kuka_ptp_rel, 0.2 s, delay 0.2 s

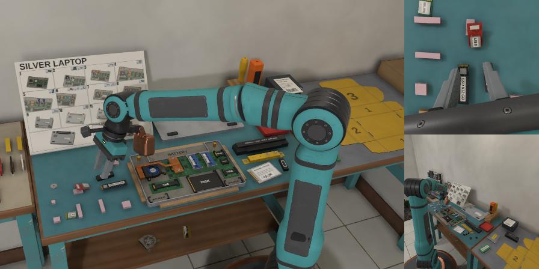R joints -38 1 111 19 60 111, 514 426 63, -4 32 -95, 99 13 1, 35. Camera -431 733 994, 65 -45 -62, -50 -86 11

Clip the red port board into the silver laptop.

PTP_REL {A1 0.13, A2 -0.05, A3 0.12, A4 0.42, A5 -0.24, A6 -0.10}
